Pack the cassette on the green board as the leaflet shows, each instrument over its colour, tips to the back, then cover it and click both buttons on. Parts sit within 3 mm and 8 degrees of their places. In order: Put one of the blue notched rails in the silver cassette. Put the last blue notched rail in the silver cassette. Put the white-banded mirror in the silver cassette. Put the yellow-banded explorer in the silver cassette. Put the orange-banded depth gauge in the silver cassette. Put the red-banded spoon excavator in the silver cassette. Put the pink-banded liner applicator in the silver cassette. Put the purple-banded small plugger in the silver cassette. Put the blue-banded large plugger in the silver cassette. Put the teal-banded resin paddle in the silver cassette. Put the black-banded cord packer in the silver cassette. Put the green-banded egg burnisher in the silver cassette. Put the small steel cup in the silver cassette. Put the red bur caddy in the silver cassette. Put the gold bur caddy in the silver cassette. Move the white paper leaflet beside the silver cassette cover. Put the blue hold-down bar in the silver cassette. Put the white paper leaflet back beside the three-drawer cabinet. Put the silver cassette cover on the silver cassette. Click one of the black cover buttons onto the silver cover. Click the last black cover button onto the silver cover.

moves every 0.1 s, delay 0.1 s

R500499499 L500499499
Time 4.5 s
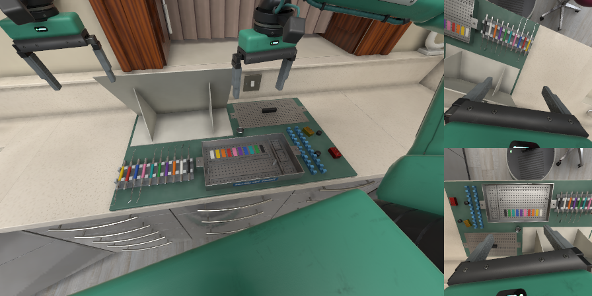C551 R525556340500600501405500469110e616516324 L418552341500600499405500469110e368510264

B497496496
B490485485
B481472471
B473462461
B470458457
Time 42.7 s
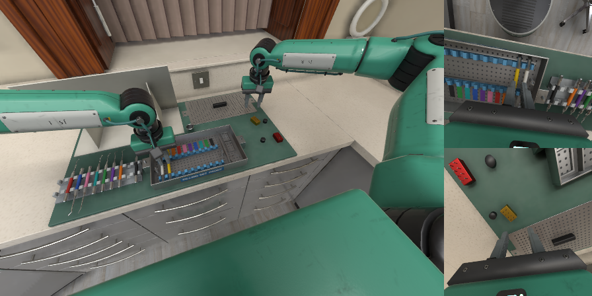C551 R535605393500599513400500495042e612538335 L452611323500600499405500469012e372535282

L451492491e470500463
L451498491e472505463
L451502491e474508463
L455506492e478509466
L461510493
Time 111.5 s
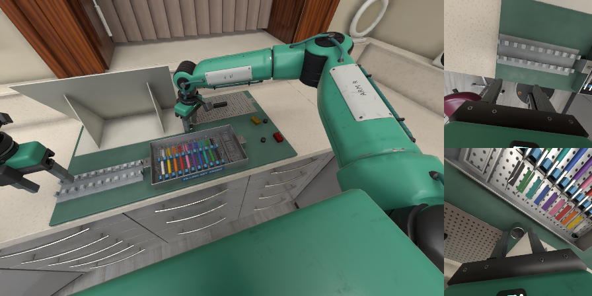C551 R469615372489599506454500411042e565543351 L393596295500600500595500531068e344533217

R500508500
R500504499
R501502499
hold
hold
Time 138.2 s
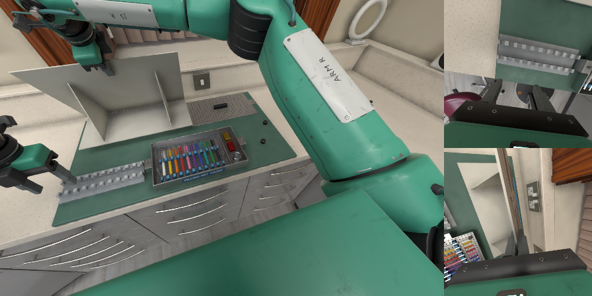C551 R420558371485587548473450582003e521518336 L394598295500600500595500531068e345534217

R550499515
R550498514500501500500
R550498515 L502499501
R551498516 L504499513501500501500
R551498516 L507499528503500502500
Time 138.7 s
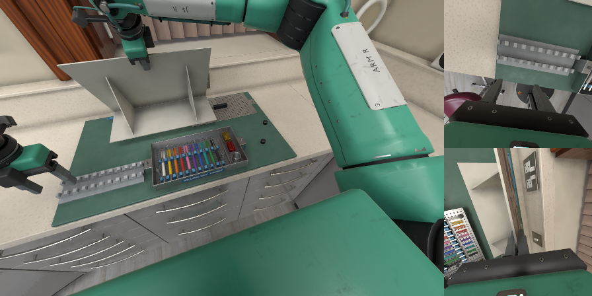C551 R445557380485587548474450582003e546518343 L394598295501600500595500531068e344534217

R550499516 L510500542504500502500
R550499516e543503501 L512500551505500502500e512483547
R550498515e543503499 L513500554506500502500e515484549
R550497514e542505498 L512500553507500502500e516488546
R550497514e542507497 L511500553507500501500e517492545
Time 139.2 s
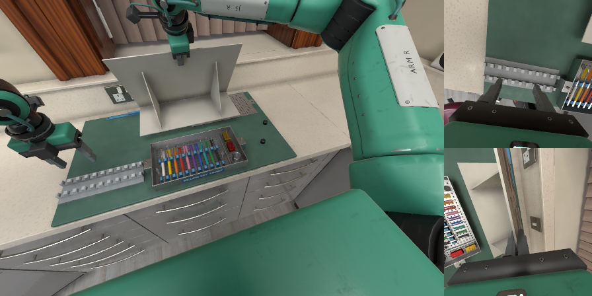C551 R468557387485587548474450582003e570519344 L397599314497600505595501531068e349526237

R549498515e539508495 L509501552506500501500
R545498514 L508501552506500502500
R539498511 L506502551506500502500
R530498508 L504502551505500502500
R522498505 L502503550505501501500e521503537
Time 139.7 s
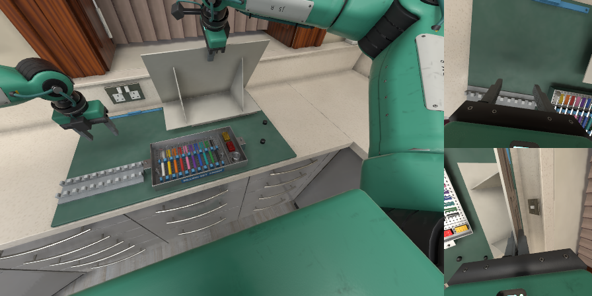C551 R494557395485587548474450582003e590523341 L402600344494599516595500532068e358524258

R511498502 L501504549505501501500e521505535
R504498500 L499504548505500501500
R499498499501500500500 L497504546504500501500
L495505545504500502500
R500498498 L495506545504500502500
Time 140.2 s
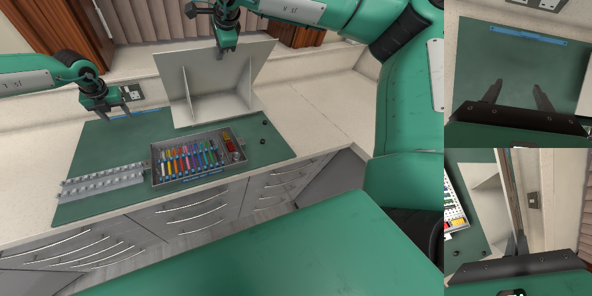C551 R500557397486587548474450582003e594524340 L402603370493597523595500531068e368527275

L494506544504500501500
L493508541503500501500
L492511538503500501500
L493517532
L493522526
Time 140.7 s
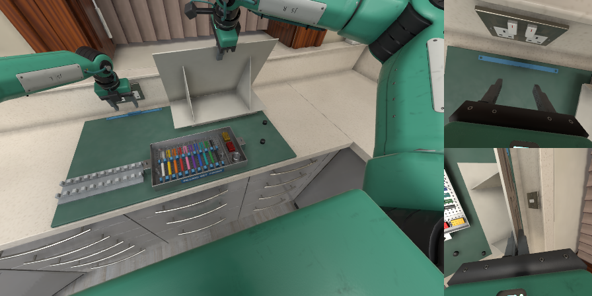C551 R500557397486586548474450582003e594524339 L399607393491596527595501531068e380536289

L495523516
L497520509
L498511502
L499504499
hold
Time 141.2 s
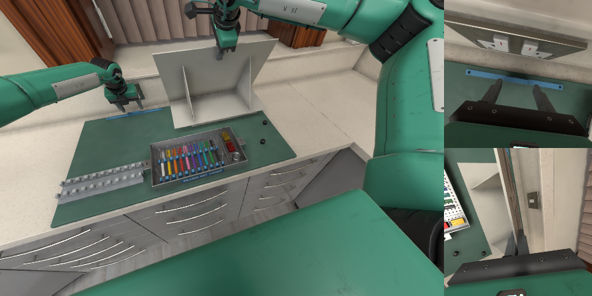C551 R500557397486586548474450582003e595524339 L397617401490596528595500531068e386545296

L500499498501500500500
hold
L500498499
hold
hold
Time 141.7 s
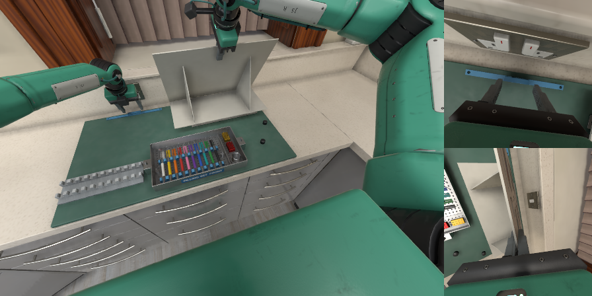C551 R500557397486586548474450582003e595524339 L397618401490595529595500531068e385545295

R499498498 L499498498
hold
hold
R500497498 L500499498
hold
R500498498
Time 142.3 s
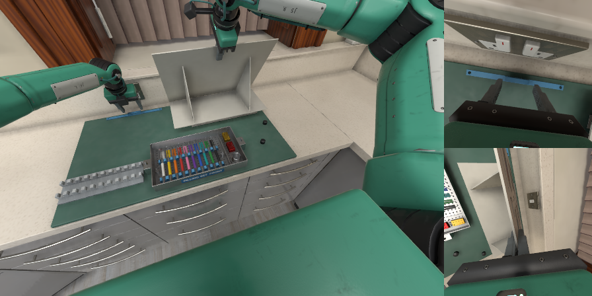C551 R500557397486586548474450582003e594524339 L396618401490595529595500531068e385545295

L499502499
L497508500
L497512501500499500500
L498512501
L499509501500500500500
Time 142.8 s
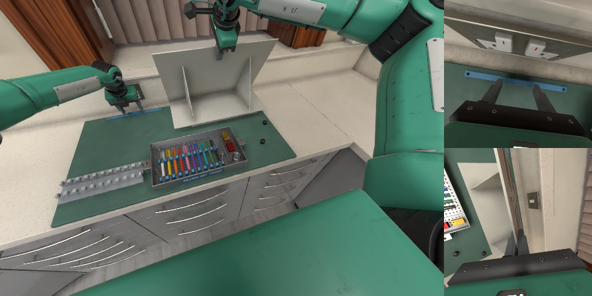C551 R500557397486586548474450582003e594524339 L396621402490595529595500531068e386547296

L500506500
L500502500
hold
hold
L500500498
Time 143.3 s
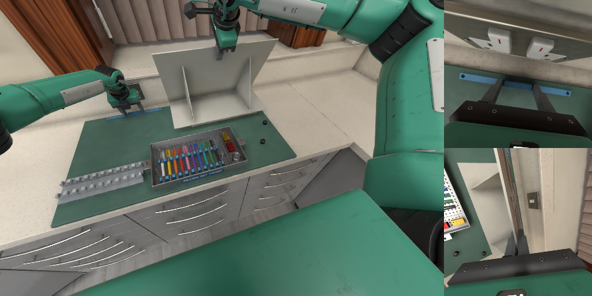C551 R500557397486586548474450582003e594524339 L395624403490595529595500531068e387549297

L500500498500500500460
L500499498500500500460
L499499498500500500460
L500499498500500500490
L500492496500500500490
L502480492500500500490e498487497
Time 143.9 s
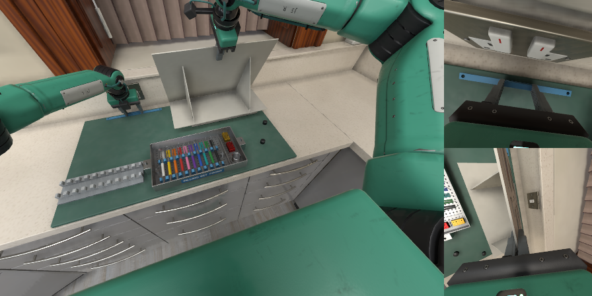C551 R500557397486586548474450582003e594524339 L395624403490595529595500531059e387550297

L504468486
L507463479
L509466469
L512473460
L515483453
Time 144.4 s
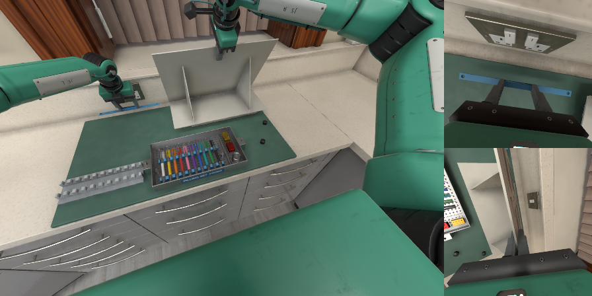C551 R500557397486586548474450582003e594524339 L397612396490595529595500531059e380537290

L516491449
L517496446e480484473
L518499445e483485474
L519499445e485486475
L520500446
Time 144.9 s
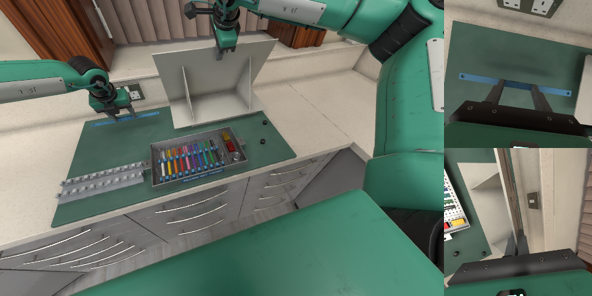C551 R500557397486586548474450582003e594524340 L406606369490595529595500531059e368527275

L524500448
L529500450500500500500
L535500454e501490495
L540499460e508489504
L546500467e515490514
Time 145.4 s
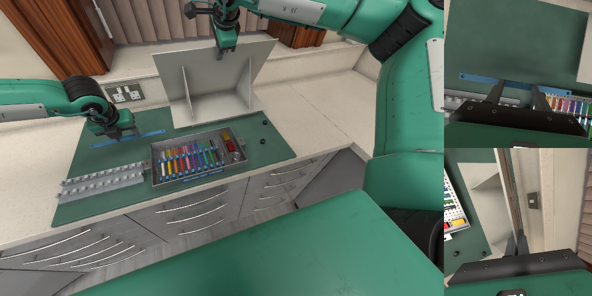C551 R500557397486586548474450582003e594524340 L420606343490595530595500531059e364521265

L550500474e521491522
L553500481e528491529
L555499487e534492533
L555500492e536495534
L555501494e540497534
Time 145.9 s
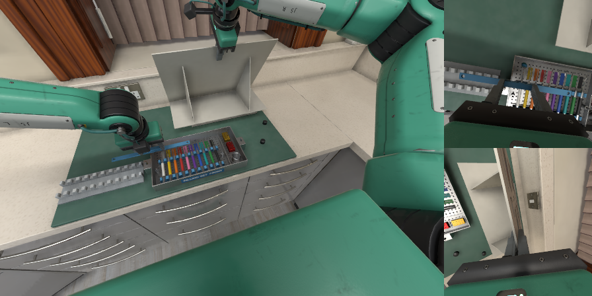C551 R500557397486586548474450582003e594524340 L445606332490595529595501531059e376515277

L551503495e540499532
L547508496e538502529
L536513496e531508524
R499498498 L522517497e520511517
L510514498500500499500e509509510
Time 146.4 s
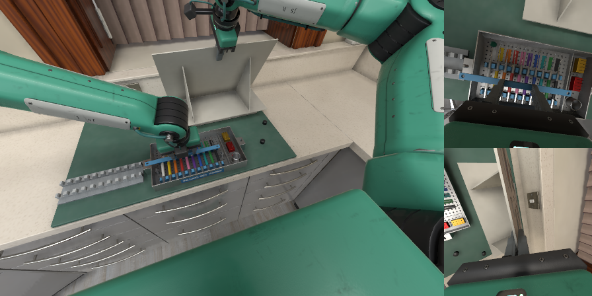C551 R499557397485586548474450582003e594524340 L470609330489595529595501531059e396515292

L502507498
hold
hold
L500499499
hold
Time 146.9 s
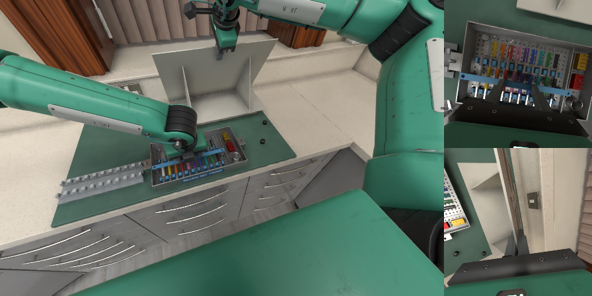C551 R499557397485586548474450582003e594524340 L473613329490595529595500531059e399517295

hold
L499500499
hold
L499500499
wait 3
L499501498501500500500
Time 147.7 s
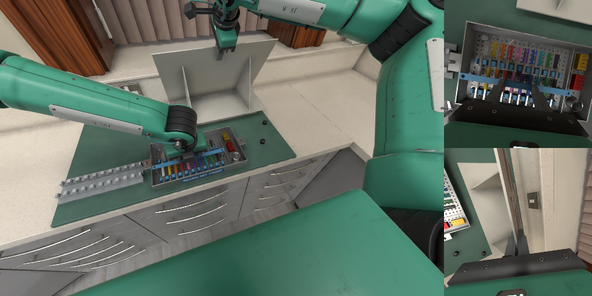C551 R499557397485586548474450582003e594524340 L473614330490595529595500531059e399518295

L499504499
L500505499502500501500
L500505499
L500505498
L499505498
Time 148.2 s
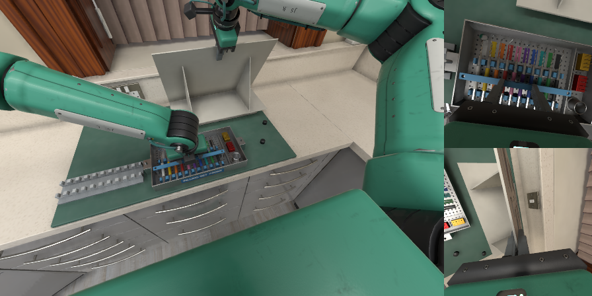C551 R499557397485586548474450582003e594524340 L473616330489594531595501531059e400518296

L499505499
L499504499
L500502499
hold
L499500498
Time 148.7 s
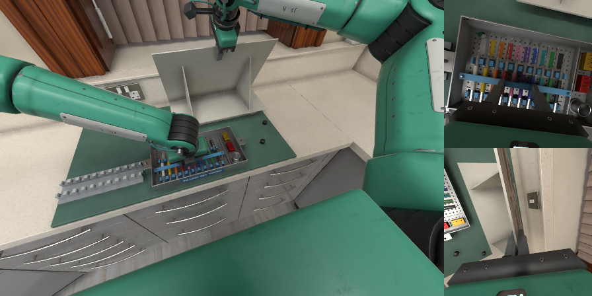C551 R499557397485586548474450582003e594524340 L473618330489595531595501531059e400520297

L499500498
hold
hold
L499500499500500500510
L499500499500500500509
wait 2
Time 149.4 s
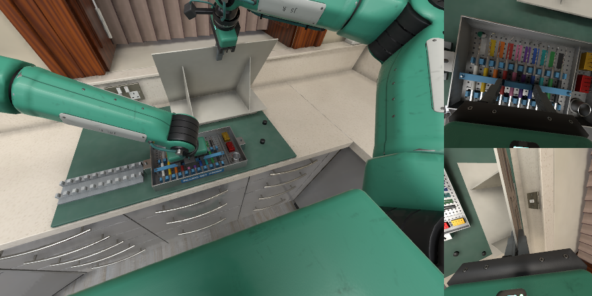C551 R499557397485586548474450582003e594524340 L473619330489594531595501531068e400520297

R496499497500500500526 L500496497
R486499494 L501484493
R475498491 L499472489
R463498487501500500500 L490467484499500499500e484480481
R454499484 L477470479497500499500e473482474
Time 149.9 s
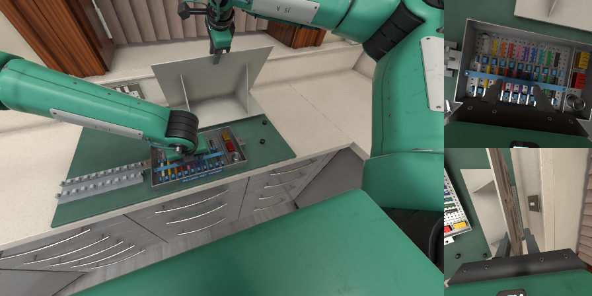C551 R494557395485587548474450583029e589523341 L473613328489595531595501531068e399517294

R450499483 L464478477496500498500e460490468
R451499484 L454488476495500498500e452499464
R451499484 L448493476494500499500e449505459
R452499483 L448495476494500499500e450508455
R452499483 L449495477494500498500e453511452
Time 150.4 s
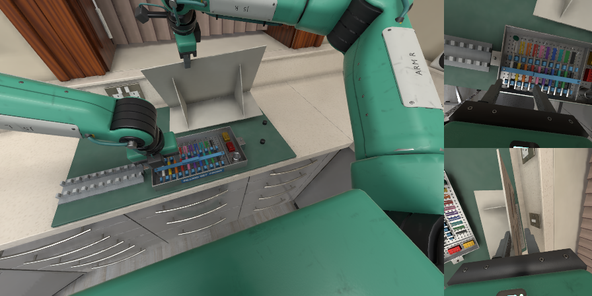C551 R473557389486586548474450582029e569520344 L457604318492597525595500531068e378512277

R452499483 L448496476494500498500e456513448
R452499483 L448496476494500499500
R453499483 L448496476494500499500
R453499484 L449495477495500499500
R453500484 L448495477495499499500e474520441
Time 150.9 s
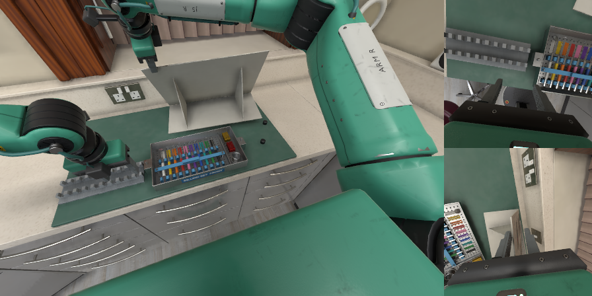C551 R447557381486587548474450582029e545518343 L430601306496599515595500531068e356519249

R453499484 L449495477494499499500
R454499484 L449495478494500499500
R456501485 L451495479494500500500
R460505486 L455496480495500500500e491531459
R467512489 L465496485496500500500e494526469
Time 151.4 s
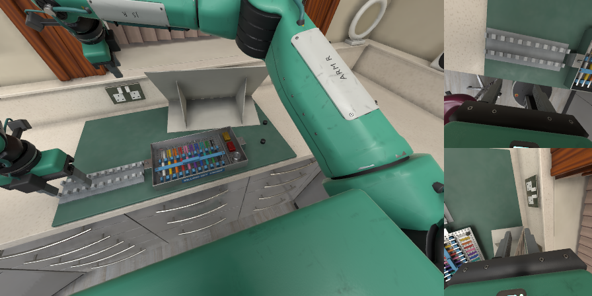C551 R420558373486587548474450583029e520519336 L401599293500600504595499531068e345533219

R476517492 L476497489497500500500
R488519495 L489497495
R497515498
R501508499
L502499500
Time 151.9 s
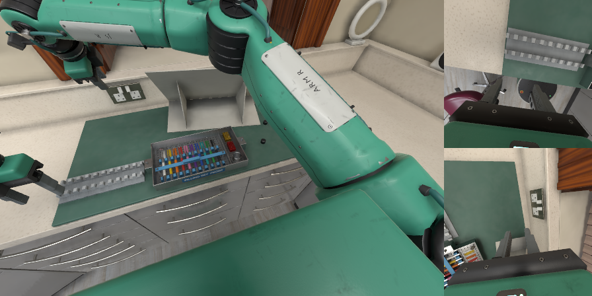C551 R408566369486587548474450583029e509524332 L390598288501600500595500531068e343541209

hold
hold
hold
hold
R503499500 L502498500
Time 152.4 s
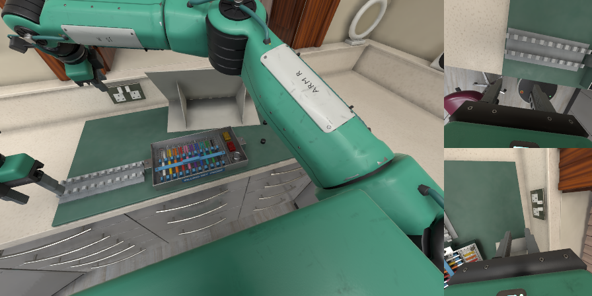C551 R408567369486587548474450582029e509525332 L390598289500600500595500531068e343540209

R504499500 L503498500
hold
hold
hold
R513492496
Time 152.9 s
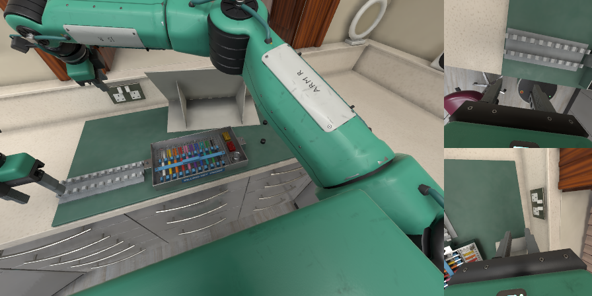C551 R409567369486587548474450582029e510525332 L390598289500600500595500531068e343540209

R527484494501501501500e524484508
R540477493502502501500
R547474491502503501500
R551474491502503501500
R551478494502503500500
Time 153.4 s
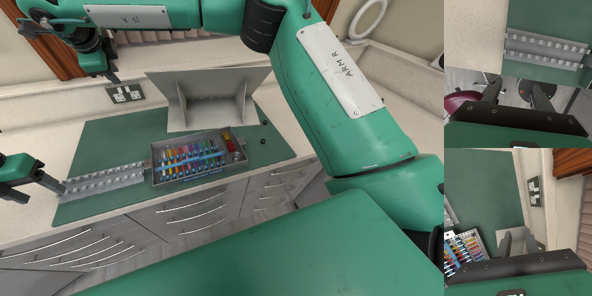C551 R425558366486585551477447581029e524516336 L390598289500600500595500531068e343540209

R553483497502503500500
R555486499502503500500
R556490502502504500500
R556493505503504500500
R556497507503504500500
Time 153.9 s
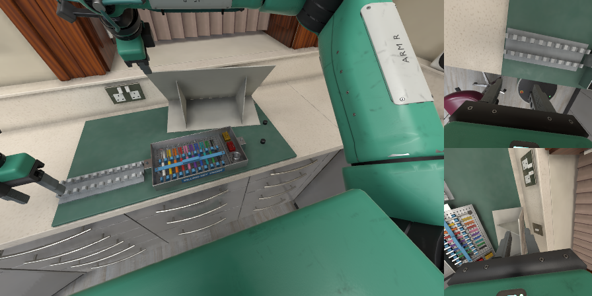C551 R452550366488582556482443580029e549509340 L390598289500600500595500531068e343540209

R556500509503504501500
R555503510503504501500
R554505511503504500500e548505497
R553506511503503500500
R550505510502503500500
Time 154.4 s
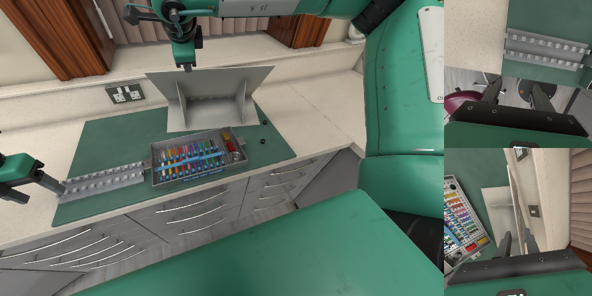C551 R480552371490578562488437577029e576511339 L390598289500600500595500531068e343540209

R540504508502503500500
R528502506
R514501503
R505500500
hold
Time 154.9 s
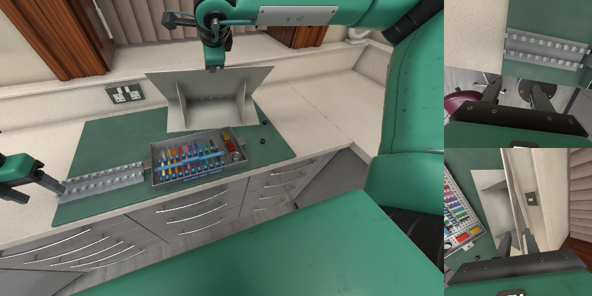C551 R495553374492576564490435576029e592515337 L390598289500600500595500531068e342540209

hold
hold
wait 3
R500499499
hold
hold
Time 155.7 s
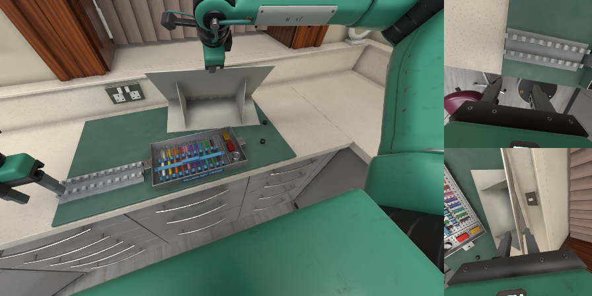C551 R494553374492576564490435576029e592515337 L390598289500600500595500531068e343540209

hold
R502509506500501500500
R501519513
R500526519
R500526520e497513507
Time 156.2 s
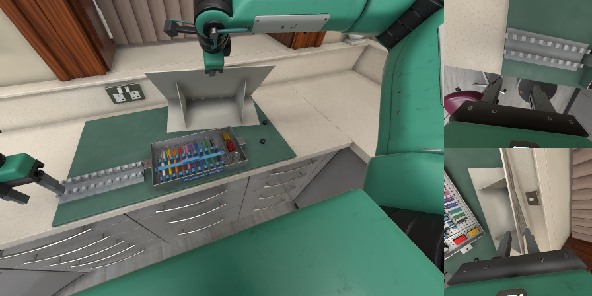C551 R494559378493577564491436576029e591517338 L390598289500600500595500531068e343540209

R500522517501500501500e497510505
R500516513
R500508506
R501502502500500500500
R501499499
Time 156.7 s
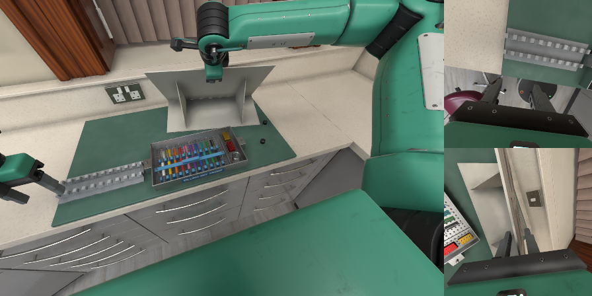C551 R494567385493576565491435575029e590522341 L390598289500600500595500531068e343540209

hold
R501499499500500500471
hold
hold
hold
R501498499
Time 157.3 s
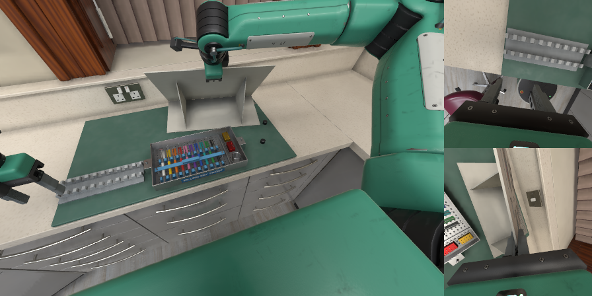C551 R494567385493576564491435576003e590522341 L390598289500600500595500531068e343540209

R500490500500499500500
R499482503498498500500
R494477509495495500500
R487478515494492499500
R477482516493490499500
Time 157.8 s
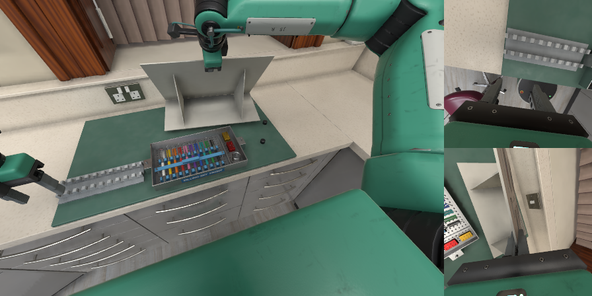C551 R492561388490580559486441579003e589520340 L390598289500600500595500531068e342540209

R467486512493490498500
R460491503496493499500
R456494493499496499500
R455497486e456494503
R454498484e455494501
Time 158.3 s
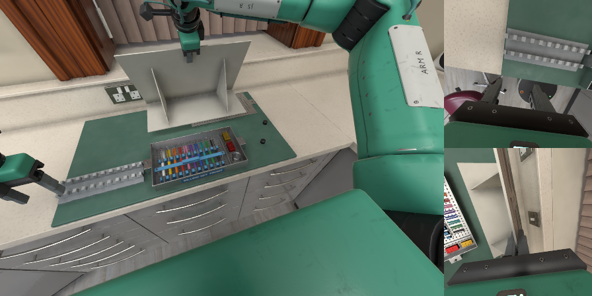C551 R472556390486586548474450582003e573519343 L390598288500600499595500531068e343540209

R455500484e456496500
R454500483e455498498
R456500483501499501500e456498496
R455499482
R455499483
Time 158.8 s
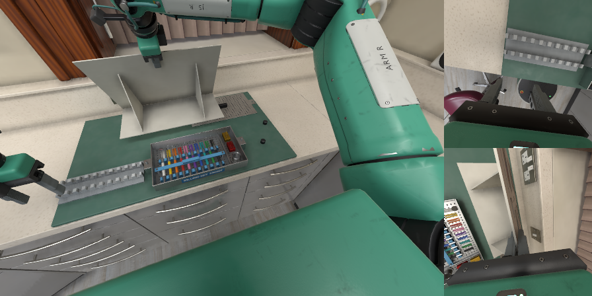C551 R448557382485586548474449582003e551516343 L390598289500600499595500531068e343540209

R455499483
R456499483
R456499483
R457501484
R460503485
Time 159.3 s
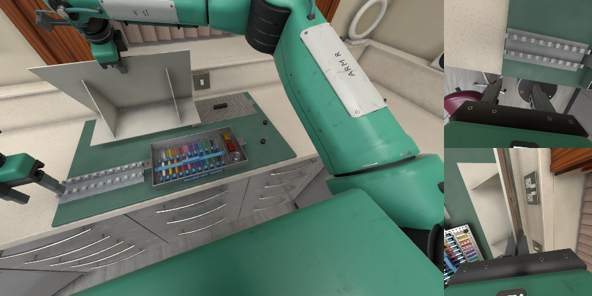C551 R424558374485586548474449582003e527517337 L390598289500600499595500531068e343540209

R466509487
R474514489
R485516493
R494514496501499500500
R500508499
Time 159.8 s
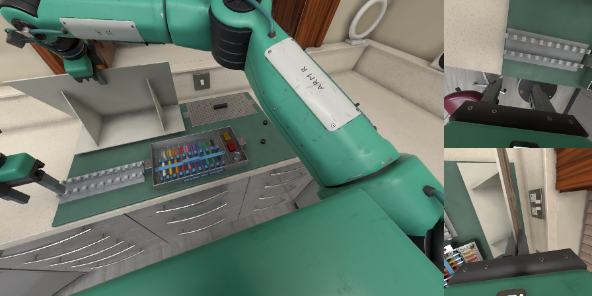C551 R409565369485586549474449582003e511522331 L390598289500600500595500531068e343540209

hold
hold
hold
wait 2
R502497499500500501500
hold
